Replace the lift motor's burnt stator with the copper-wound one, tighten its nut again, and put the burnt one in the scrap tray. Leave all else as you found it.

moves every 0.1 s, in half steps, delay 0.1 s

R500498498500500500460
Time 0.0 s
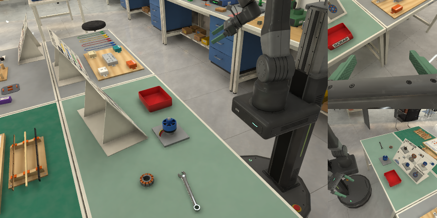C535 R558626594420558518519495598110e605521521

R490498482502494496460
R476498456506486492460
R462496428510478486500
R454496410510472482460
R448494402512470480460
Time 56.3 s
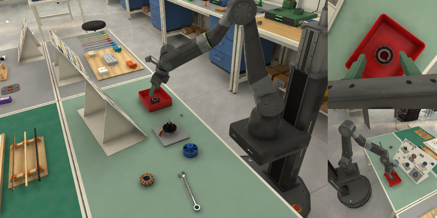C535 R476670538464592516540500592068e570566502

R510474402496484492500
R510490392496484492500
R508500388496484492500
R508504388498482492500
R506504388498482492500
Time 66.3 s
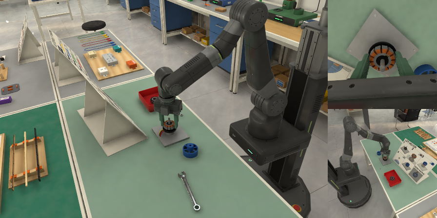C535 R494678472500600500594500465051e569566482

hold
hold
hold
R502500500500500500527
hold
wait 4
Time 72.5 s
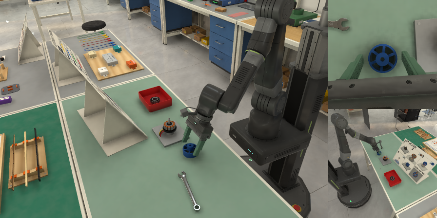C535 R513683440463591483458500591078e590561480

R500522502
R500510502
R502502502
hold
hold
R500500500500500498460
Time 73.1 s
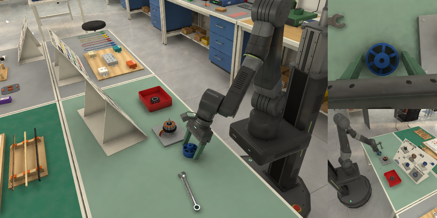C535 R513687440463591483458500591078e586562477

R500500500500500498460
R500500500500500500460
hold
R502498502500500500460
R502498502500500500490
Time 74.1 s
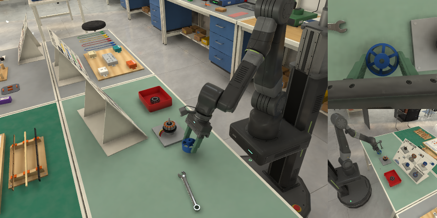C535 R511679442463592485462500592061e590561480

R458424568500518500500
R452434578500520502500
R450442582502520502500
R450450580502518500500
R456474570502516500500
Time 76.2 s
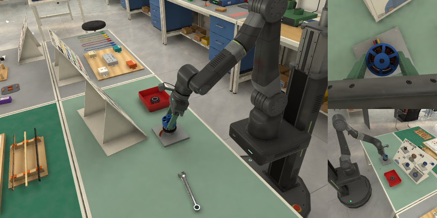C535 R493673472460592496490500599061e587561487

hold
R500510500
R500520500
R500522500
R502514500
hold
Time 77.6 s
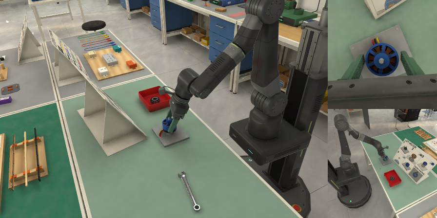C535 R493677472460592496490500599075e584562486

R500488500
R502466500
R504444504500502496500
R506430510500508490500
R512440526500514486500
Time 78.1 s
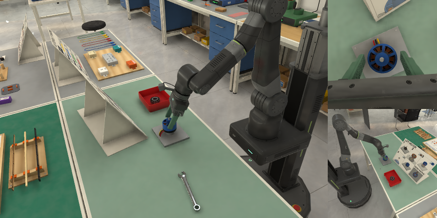C535 R493671472461592496490500600073e588561488

R524462548500518482500
R534490570500520480500
R542518586500524478500
R546540594500526474500
R546552594498526474500
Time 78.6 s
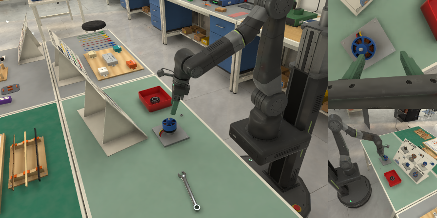C535 R500664487476597501507501600073e593560492

R538560578496524476500
R530570556496522478500
R518568534498518482500
R508552516498512488500
R504530506500506494500
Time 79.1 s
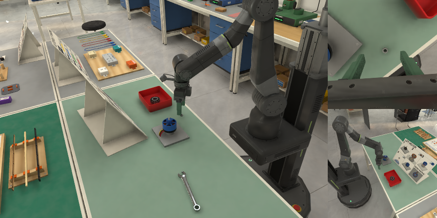C535 R508680504497600501528500596073e581562494

R502512500500502498500
hold
R500498500500500500500
hold
R502504500500500500460
R502514502500500500460
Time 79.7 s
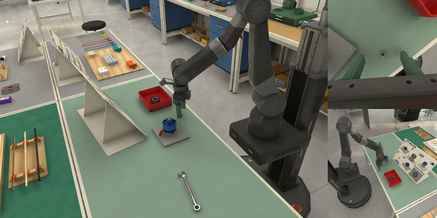C535 R509684505500600500530500595073e576563494

R502520502500500500460
R502518502
R502510500500500500477
hold
hold
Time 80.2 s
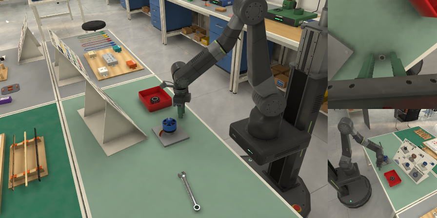C535 R509688506500600500530500595033e573564494

hold
hold
R500500500
hold
hold
hold
R502498500500500500472
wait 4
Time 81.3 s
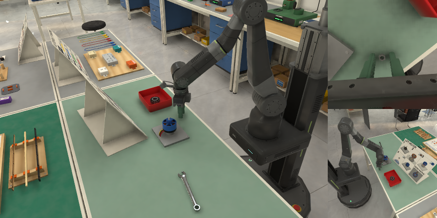C535 R509688506500600500530500595028e573564494

hold
hold
hold
R498486494500498500500
R494460482500490500500
R484442460500482502500
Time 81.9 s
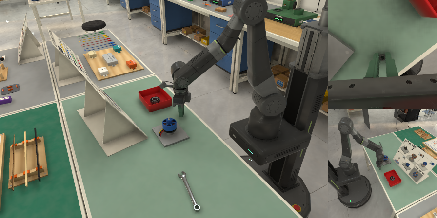C535 R509687505501600500530500595012e574564494

R472436436500478500500
R464434420500474500500
R462436414500472500500
R464438416500474500500
R466444422498476500500
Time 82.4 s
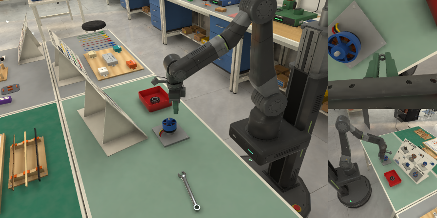C535 R501671489500600501509499600012e579562490

R470460432498478500500
R476484448498484500500
R486506466500490500500
R494516486500494500500
R500514498
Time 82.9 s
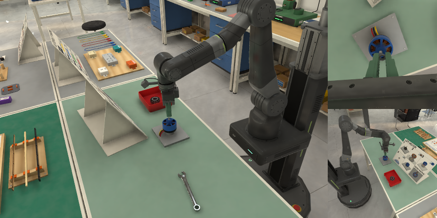C535 R494663473500600501492499600012e576564485

R502506502
hold
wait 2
R502502500
R502504500
R502508500
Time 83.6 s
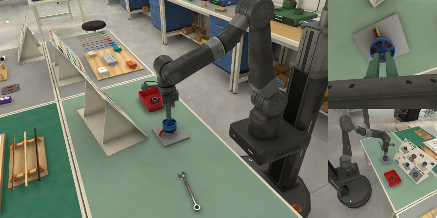C535 R494665472500600500491500600012e575564484

R502508502
hold
hold
R502504500500546500500
R502504500500592500500
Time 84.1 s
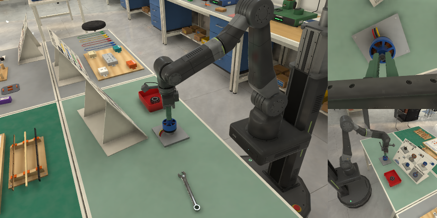C535 R494666472500600500491500600012e574564484

R502504500500610500500
R502504500500612500500
R502504500500612500500
R502504500500612500500
R502504500500614500500
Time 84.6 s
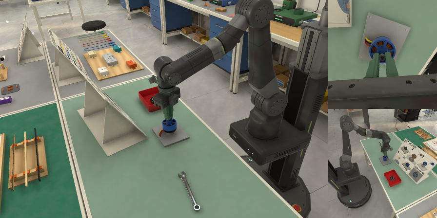C535 R494667472500600500575500567012e574564484

R500504500500614500500
R500504500500614500500
R500504500500612500500
R500504500500612500500
R500504500500614500500
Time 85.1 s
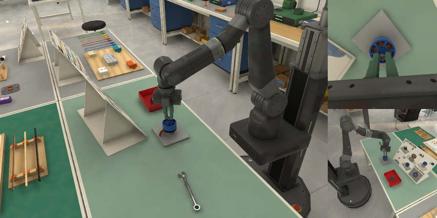C535 R494667472500600500596500470012e574564484

R500504500500614500500
R500504500500612500500
R500504500500612500500
R500504500500614502500
R500504500500614502500
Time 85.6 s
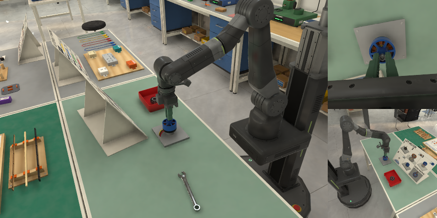C535 R494667472501600500524500403012e574564484

R500504500500614500500
R500504500500612500500
R500504500500612500500
R500504500500614500500
R500504500500614500500
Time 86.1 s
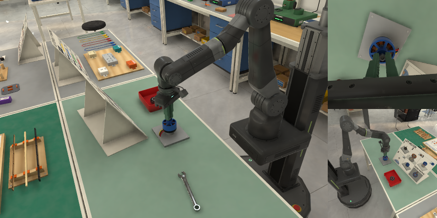C535 R494667472500600500429500429012e575564484

R500504500500612500500
R500504502500612500500
R500504502500614500500
R500504502500614500500
R500504500500612500500
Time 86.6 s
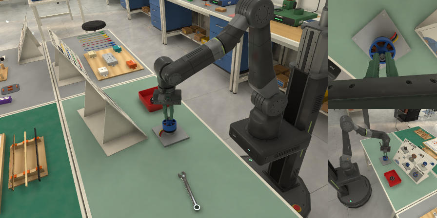C535 R494667472500600500403500524012e574564484

R500504500500606500500
R502504500500568500500
R502504500500526500500
hold
hold
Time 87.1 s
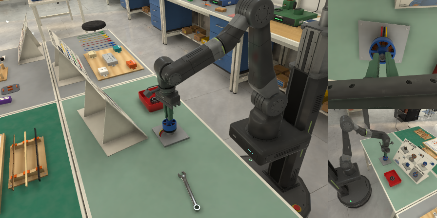C535 R494667472500600500442500582012e575564484

R502504500500500500515
R502504502500500500510
hold
hold
R500500500500494500500
R500498500500456500500
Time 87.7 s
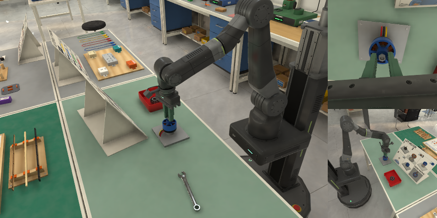C535 R494667472500600500442500581022e574565484

R502498500500414500500
R502498500500394500500
R502498500500392500500
R502498500500392500500
R502500500500390500500
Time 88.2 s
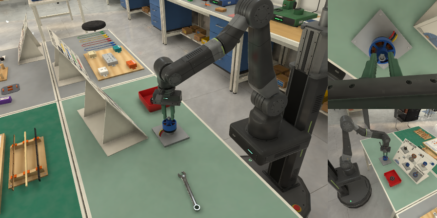C535 R494667472500600500401500514022e574565484

R502500500500390500500
R500498500500390500500
R500498500500392500500
R502498502500392500500
R502500502500390500500
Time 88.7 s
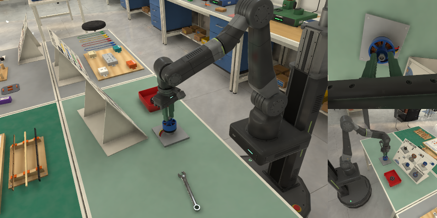C535 R494667472500600500435500424022e574565484

R502498500500390500500
R502498500500390500500
R502498500500392500500
R502500502500392500500
R502500500500390500500
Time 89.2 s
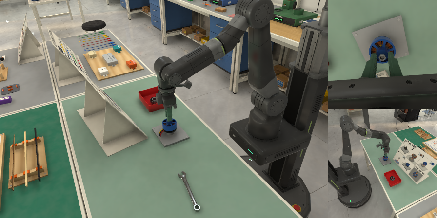C535 R494667472500600500530500404022e574564484

R502498500500390500500
R500498500500390500500
R500498500500392500500
R502498500500392500500
R502498500500390500500
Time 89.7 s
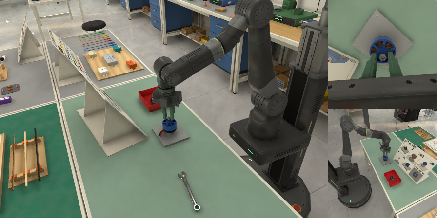C535 R494667472500600500597500474022e574565484

R502498502500390500500
R502500502500390500500
R502500500500392500500
R502498500500392500500
R502498500500398502500
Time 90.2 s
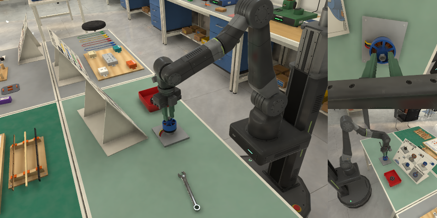C535 R494667472501600500574499568022e574565484

R502498502500434502500
hold
hold
R500500500500500500500
hold
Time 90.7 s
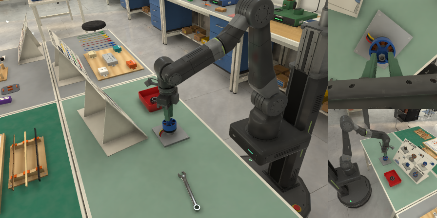C535 R494667472500600500542500591022e575564484

R502498500
hold
hold
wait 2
R504498500
hold
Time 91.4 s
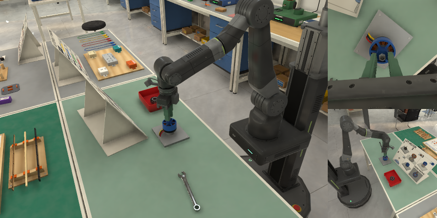C535 R494667472500600500542500591022e575564484

hold
hold
R500500500500500500478
hold
hold
hold
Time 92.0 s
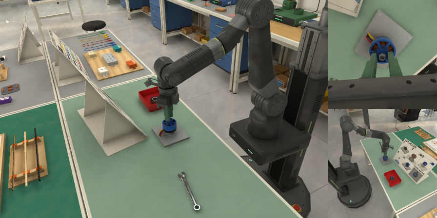C535 R494667472500600500542500591018e575564484

hold
hold
R502498502500524500500
R502498502500568500500
R502498502500598500500
R502498500500608500500
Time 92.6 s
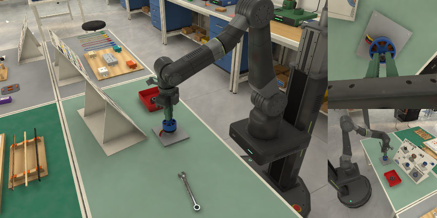C535 R494667472500600500561500579012e575564484

R502498500500608500500
R502498500500608500500
R502498502500610500500
R502498502500610500500
R502498502500610500500
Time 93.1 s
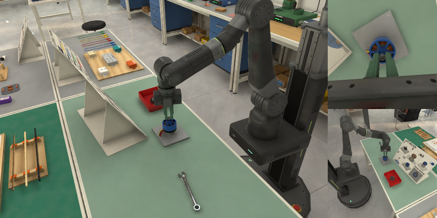C535 R494667472500600500600500492012e574564484

R502498500500610500500
R502498500500610500500
R502498500500608500500
R502498502500608500500
R502498502500610500500
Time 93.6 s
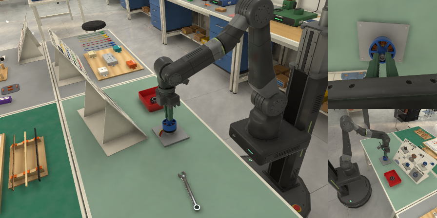C535 R494667472500600500546500411012e574564484

R502498500500610500500
R502498500500610500500
R502498500500608500500
R502498500500608500500
R502498500500610500500
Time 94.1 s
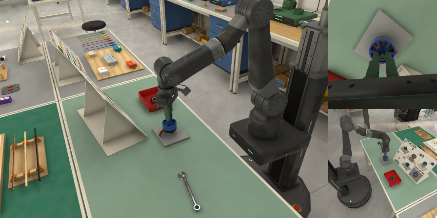C535 R494667472500600500450500414012e574564484

R502498500500610500500
R502498500500610500500
R502498500500610502500
R502498500500608502500
R502498500500608500500
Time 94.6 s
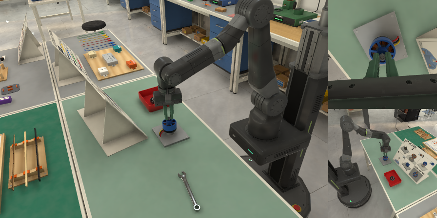C535 R494667472500600500400500497012e574564484

R502498500500610500500
R502498500500610500500
R502498500500586500500
R502498500500542500500
hold
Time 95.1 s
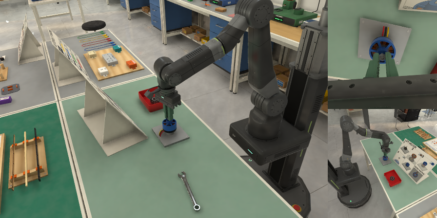C535 R494667472500600500439500579012e574564484

hold
R502498500500500500514
R502498500500500500510
hold
hold
hold
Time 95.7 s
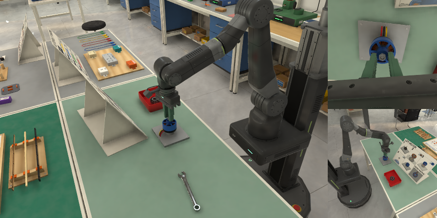C535 R494667472500600500442500582026e574564484

hold
R502498502500492502500
R502498502500456502500
R502500500500416500500
R500500500500396500500
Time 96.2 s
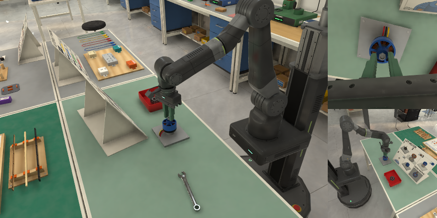C535 R494667472500600500426500567022e575564484

R500498500500390500500
R502498500500390500500
R502498500500390500500
R502500500500390500500
R502498502500392500500
